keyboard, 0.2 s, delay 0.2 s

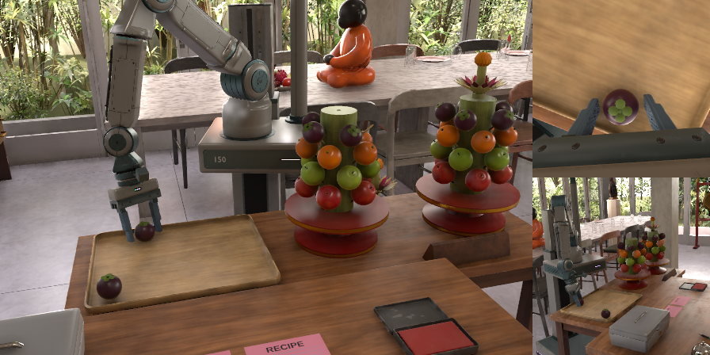R -307 562 1093, 18 96 -21, -76 0 -65, 64. Base. Camera 590, -1 37 93, 100 2 0

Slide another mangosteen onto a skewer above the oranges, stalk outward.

> x28
